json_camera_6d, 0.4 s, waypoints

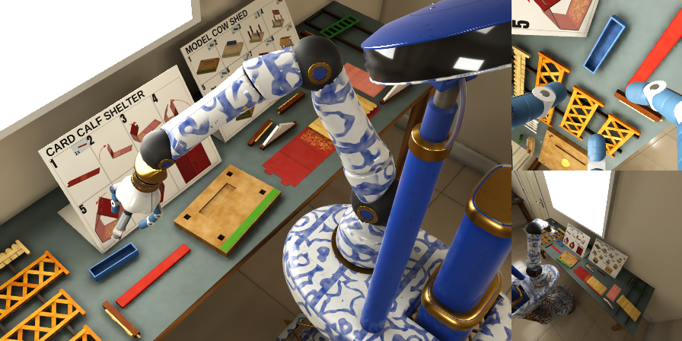R -282 112 1251, -41 60 69, 61 74 -28, 59, tips 0 -38 147, 32 19 147, -32 19 147. Base. Camera 1207, 0 -66 -75
{"arm": {"position": [-0.282, 0.112, 1.251], "rotation": [0.678, -0.302, 0.670, 0.611, 0.739, -0.284], "gripper": 0.059, "thumb": [0.000, -0.038, 0.147], "index": [0.032, 0.019, 0.147], "middle": [-0.032, 0.019, 0.147]}, "base": [0.000, 0.000, 0.000]}

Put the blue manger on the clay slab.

{"arm": {"position": [-0.341, 0.201, 1.360], "rotation": [0.748, -0.490, 0.448, 0.664, 0.564, -0.491], "gripper": 0.060, "thumb": [0.000, -0.038, 0.147], "index": [0.033, 0.019, 0.147], "middle": [-0.033, 0.019, 0.147]}, "base": [0.000, 0.000, 0.000]}
